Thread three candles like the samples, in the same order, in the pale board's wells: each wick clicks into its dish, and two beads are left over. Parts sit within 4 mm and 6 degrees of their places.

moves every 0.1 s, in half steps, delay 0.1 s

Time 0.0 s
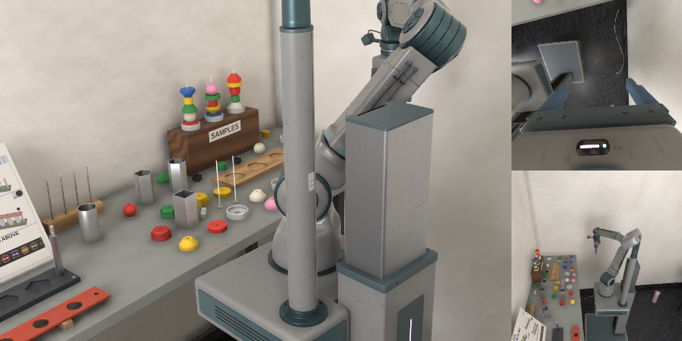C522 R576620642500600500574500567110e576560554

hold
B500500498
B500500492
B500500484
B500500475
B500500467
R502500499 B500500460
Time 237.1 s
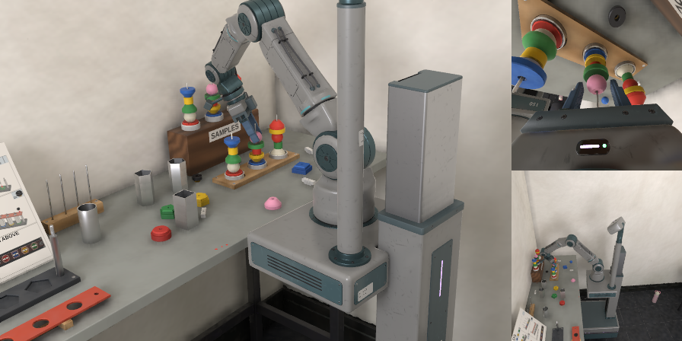C522 R491666719542590495513500599050e497565654

R493458500
R496440493
R503432482
R516428460
R528430437
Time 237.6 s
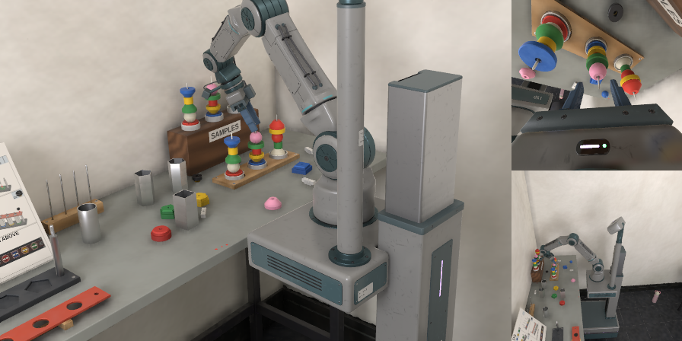C522 R490655717542591495513500599050e500561650

R536436423
R538444422
R533456434
R525468451
R516480468
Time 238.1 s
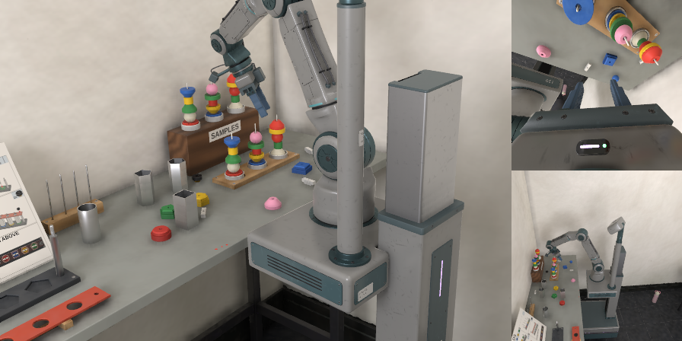C522 R498639700542591495512499599050e513548634

R510486478
R506492487
R505494493
hold
hold
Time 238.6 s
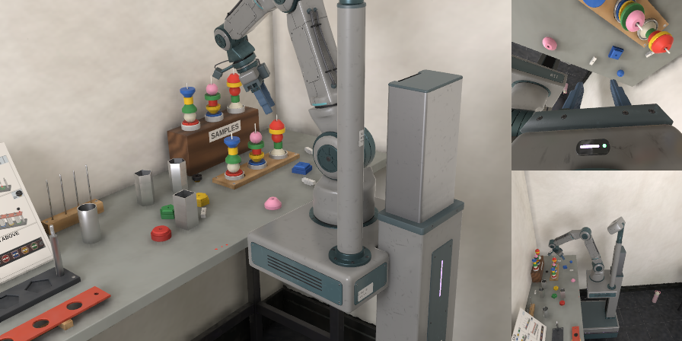C522 R501636694542590495513500599050e517545629

hold
hold
hold
hold
hold
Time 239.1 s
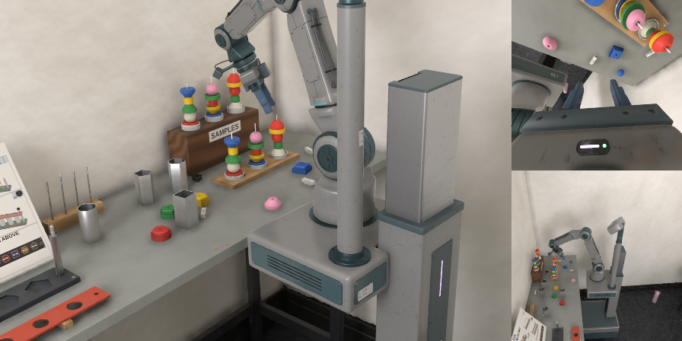C522 R501636694542590495513500599050e517545629

hold
hold
hold
hold
hold
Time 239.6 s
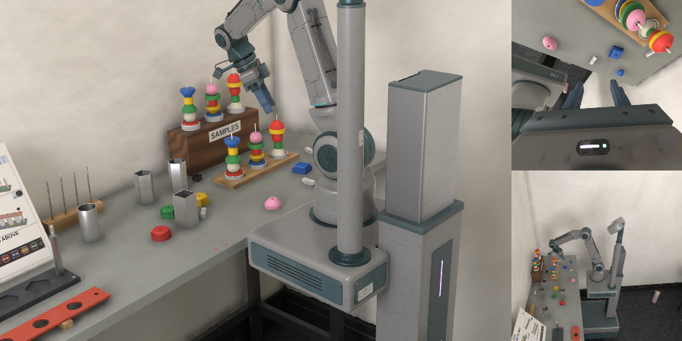C522 R501636694542590495513500599050e517545629

done
